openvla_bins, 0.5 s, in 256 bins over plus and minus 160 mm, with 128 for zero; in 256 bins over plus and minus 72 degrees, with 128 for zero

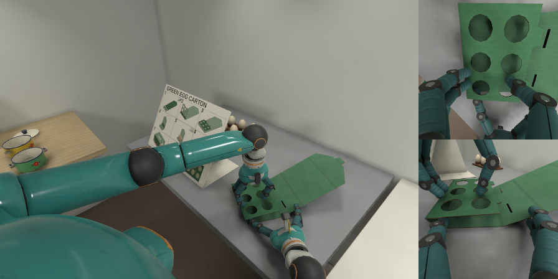R 203 237 766, -5 -24 97, 98 -22 0, 126, tips 0 -76 145, 12 74 147, -12 74 146. L 141 190 796, 8 84 54, 98 -16 10, 56, tips 0 37 146, 12 -36 146, -12 -36 146. Base. Camera 644, -6 -84 -54

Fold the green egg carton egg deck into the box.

128 128 128 128 128 128 255 128 129 128 128 128 128 128 128 128 124 130 127 129 129 126 112 128 127 127 128 128 128 128 128 128 128 128 128
